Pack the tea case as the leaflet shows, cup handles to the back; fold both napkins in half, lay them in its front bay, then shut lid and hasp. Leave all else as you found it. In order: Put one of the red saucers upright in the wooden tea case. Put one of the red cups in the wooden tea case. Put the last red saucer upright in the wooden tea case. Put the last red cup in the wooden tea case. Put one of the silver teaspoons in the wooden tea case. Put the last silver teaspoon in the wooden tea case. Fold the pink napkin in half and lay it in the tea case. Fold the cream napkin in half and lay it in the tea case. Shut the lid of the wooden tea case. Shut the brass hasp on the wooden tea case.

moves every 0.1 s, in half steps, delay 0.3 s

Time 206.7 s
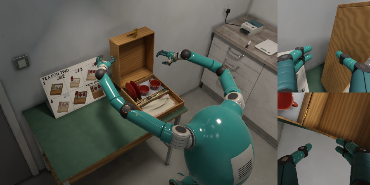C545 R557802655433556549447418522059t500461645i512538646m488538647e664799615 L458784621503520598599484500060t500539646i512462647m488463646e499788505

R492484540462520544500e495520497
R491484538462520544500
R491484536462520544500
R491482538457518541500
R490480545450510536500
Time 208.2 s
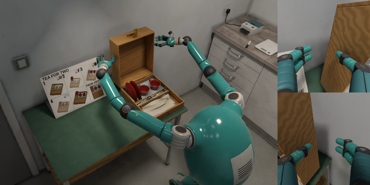C545 R548785687405522524527512596059t500461645i512538646m488538647e638795611 L458785621503520598599484500060t500539646i512462647m488463646e499788505

hold
hold
hold
R498500498
R495500497 L505500505
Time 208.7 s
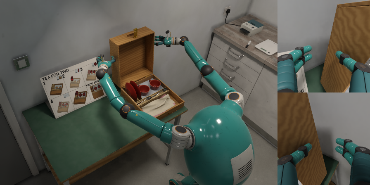C545 R542784685405520524527516595059t500461645i512538646m488538647e635795610 L458784621503520598599484500060t500539646i512462647m488463646e499788505

R491500494 L512500510
R490500492 L516500511
R491500494 L514500509
R493500495 L512500508
L510500510t500504500
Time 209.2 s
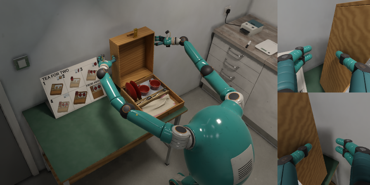C545 R541784684405520524527516595059t500461645i512538646m488538647e635796610 L459784622503520598599484500059t500538645i512462647m488463646e499788505

Rt500496501 L511502512t500506501
R496502499t500495501 Lt500507501
Rt500494501 Lt500509501
Rt500493501 L510502510t500510501
R493502497t500492501 Lt500511502
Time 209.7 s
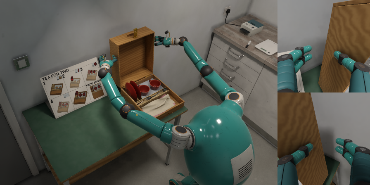C545 R540784683405520524527516595056t500465645i512538646m488538647e635796610 L461784623503520598599484500054t500534644i512462647m488463646e499788505

Lt500513502
Rt500491501 Lt500514502
Rt500490501 L513502512t500514502
Lt500515501
Rt500489501 Lt500516501
Rt500488501 Lt500516501
R489502496 L517500515t500517501
R486502493t500488501 L522500518t500518501
R484502491t500487501 L524500520t500519501
R484500489t500486501 L526500519t500520501
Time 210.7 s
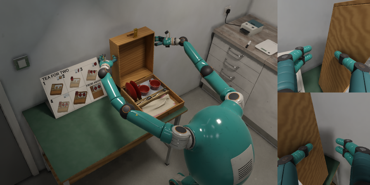C545 R540784683405520524527516595057t500464645i512538646m488538647e635796610 L460784623503520598599484501056t500535645i512462647m488463646e499788505

R487498484498500498500t500484501 L529500515498502498500t500522501
R492496479 L534498508497502496500t500523501
R498494470495498497500t500481501 L541494500495502497500t500525500
R506490460493498495500t500480501 L549492490493502495500t500526500
R513490453491498494500t500478501 L555492481491504494500t500527500
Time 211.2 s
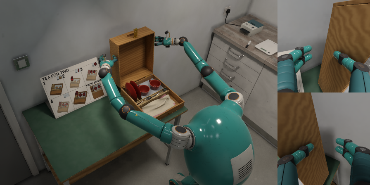C545 R541784682405521524528516595054t500466645i512538646m488538647e637798611 L461784622502521598599483501054t500533645i512462647m488463646e498788502

R516490446491498494500t500477501 L560494476488504492500t500528500
R521492439488498492500t500476501 L564498471488502492500t500529500
R524496436486498491500t500475501 L567500466486502491500t500530500
R526500434486498491500t500474500 L568504464486504491500
R525502432486498493500t500474500 L568508464486504491500t500531499
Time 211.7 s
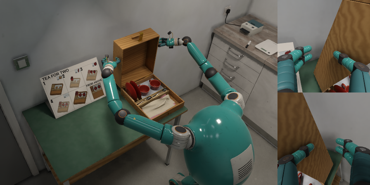C545 R548782671407529522529522593054t500467645i512538646m488538647e648803613 L469782612503528596597477503054t500533644i512462647m488463646e492784488

R525506432486496493500t500473500 L568514464486502491500t500532499
R526510434486496491500 L566518464486502491500t500533499
R524514436486496491500t500472500 L564520465486502491500t500533499
R524518436486498491500t500471499 L564524465486502489500t500533499
R524524436488498490500 L563528467486504491500t500533499
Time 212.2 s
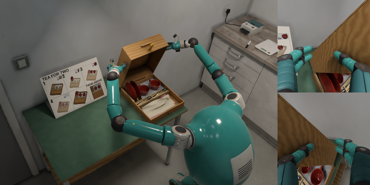C545 R559784657410540518532531590054t500466645i512538646m488538647e661807614 L480784597507539592595469506055t500534644i512462647m488463646e489779472

R524526438488496490500t500471499 L563530467484502491500t500534499
R524530438486496491500t500471499 L561534468484502491500
R523534440486498491500t500471499 L557538470486502491500t500534499
R523538442486498491500t500471499 L555540471486502491500
R521540443486498491500t500471499 L555544471486500491500t500534499
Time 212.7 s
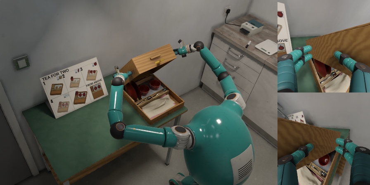C545 R569790643414549513535538586056t500465644i512538646m488538647e672810613 L491790583512549587592462509056t500535644i512462647m488463646e489776459

R520544447486498491500t500471499 L552546473486500491500
R519546449486496491500 L550548474484502491500
R519550449486498491500 L548550476484502491500
R517552452486498491500 L547552479486500491500
R516554456486498491500 L545554481486500491500
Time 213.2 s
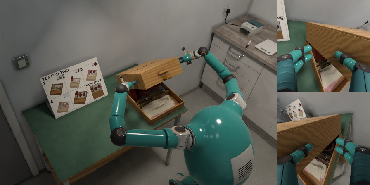C545 R578801631419558506538545581057t500463644i512538646m488538647e682814610 L499802571517557580588455514057t500536644i512462647m488463646e491775450

R514556458486498491500 L541556482486500491500
R513558461488498490500 L538558484486500491500
R509558464488498490500 L536558487486500491500
R506552468488498492500 L533550491488500492500t500531498
R503544473491498494500 L528542497490500492500
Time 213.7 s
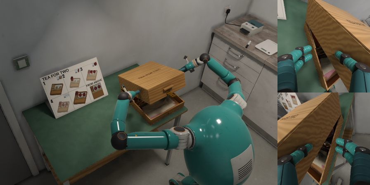C545 R585816622424565499543551575058t500463644i512538646m488538647e690819606 L506817561522565573584449520058t500538645i512462647m488463646e492776444

R500536478493498495500t500473499 L525532501493500493500
R498530480493498495500 L523524504495500495500t500530498
R494524481t500474500 L522518506495500497500t500529498
R495518483495498497500t500475500 L520514506
R493514485t500475500 L518510509498500498500t500529499
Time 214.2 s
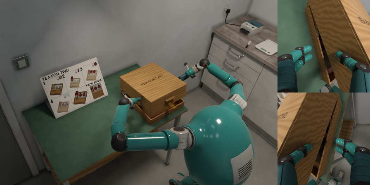C545 R589827618428569493546554571059t500462644i512538646m488538647e694823603 L509828557527569567580446524059t500538645i512462647m488463646e492778444

R491512485498498498500t500476500 L516506509498500498500t500528499
R491510485 L516504509498500498500
R491508485t500477500 L516502509t500527499
R491506487498498498500 L516502509500500498500
R491506487t500477500
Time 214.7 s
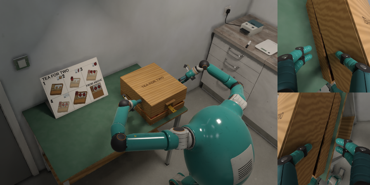C545 R589831617429570492546555570059t500462645i512538646m488538647e695824603 L510832556528571565580445525059t500538645i512462647m488463646e491779444

R491506485 L514500509t500526499
R491508485t500478500 L516502509
R491508487 L516502509500500498500t500525499
R491506487498498498500t500478500
R491506487 L514500511t500525500
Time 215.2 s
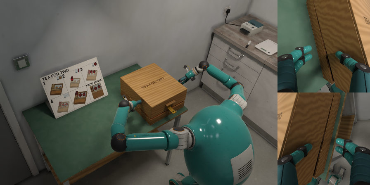C545 R589832616430571491547555569058t500462645i512538646m488538647e695824602 L510833556528571565579445526059t500538645i512462647m488463646e491779444

R491506485t500479500 L514500509500500498500t500524500
R491506485 L514500509498500498500
R491506487t500479500 L514500511
R491506487498498498500t500479500 L514500511t500524500
R491506487 L514500511
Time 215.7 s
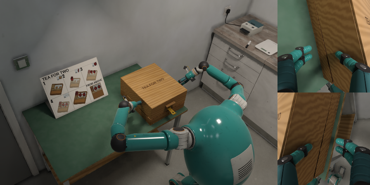C545 R590833616430571490547555569058t500463645i512538646m488538647e695825602 L510835555529571564579444527058t500538645i512462647m488463646e491780444

R489506488t500479500 L514500511t500523500
hold
hold
R496504493 L510498508t500523500
R504504497 L503498504
R509502502t500480500 L498496498t500522500
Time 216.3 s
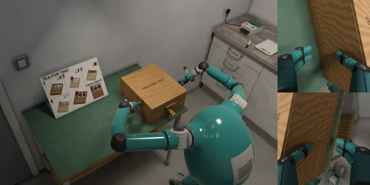C545 R590834615431571490547556568057t500463645i512538646m488538647e695825602 L511835555529571564579444527058t500537645i512462647m488463646e491780444

R515498505t500483500 L493494493
R530494517t500487500 L480494483t500516499
R542488526502498500500t500483498i500510500m500510500 L466494472498500500500t500511499
R529458513509488494500t500496500i500512500m500512500 L453480458489498506500t500497500
R506424487514476489500t500506500i500509500m500509500 L451464448478494511500t500485501
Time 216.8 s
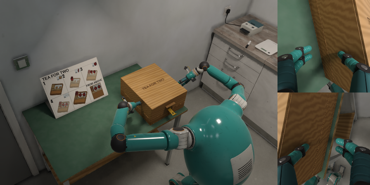C545 R593834617431571489547556568072t500448645i512538646m488538647e698824601 L508835554529571564579444527070t500549646i512462647m488463646e492779442

R488406472516470487500t500503501i500512500m500512500 L455446446469490516500t500484501
R480408463517468484500t500505501i500505500m500506500 L459436447461488520500t500488500
R476412452517466484500t500492500i500512500m500512500 L461432447460488522500t500494500
R472420442519464484500t500485500i500516500m500516500 L461432447458490523500
R465440427521460484500t500484501i500516501m500516501 L463432446460490522500
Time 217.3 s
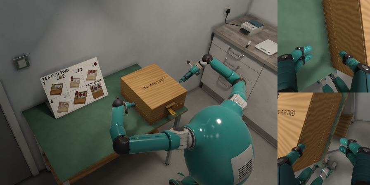C545 R596818615439578485537545581090t500444645i512551647m488551647e691810608 L496826540519584550581458540064t500543646i512462647m488463646e495772437

R459462414521458484500t500489500i500511500m500511500e414442521 L466438452461490520500
R457480407523458483500i500508499m500507499e421436514 L472452463469492516500
R457490407523458483500t500496499m500504499e416438506 L480464473478494512500
R457498405521458484500e412436499 L491480485487496507500
R456506403523456481500i500501500e407438492
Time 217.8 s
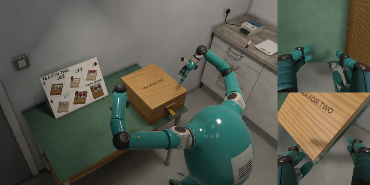C545 R588802596459590484509522597125t500428646i512570647m488570647e668793615 L486808525498599517581492557060t500540646i512462647m488463646e493770444

R459508408525454481500e407428482
R463510414525454481500e407428472
R467512425525454481500e411434464
R471512436523456483500e422442458 L500500500
R480510451518466486500e442452463
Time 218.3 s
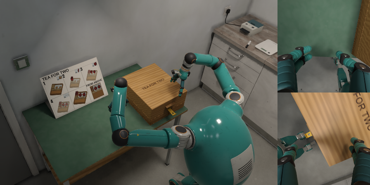C545 R577803571481598493470501595126t500424645i512574646m488574646e642774611 L484805523493599509580500560060t500540646i512462647m488463646e493770446

R487508466512476489500e460470471 Le502498498
R493502485507488496500
R497498496502496500500
hold
hold
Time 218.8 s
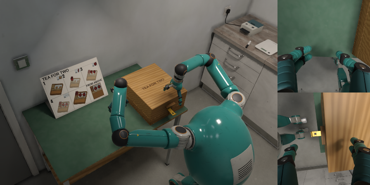C545 R572806557496600507441492580126t500424645i512574647m488574646e627763602 L484805523493599509580500560060t500540646i512462647m488463646e493769446

R500500500 B499500500
B490500500
B475501501
B461501502
B454501502
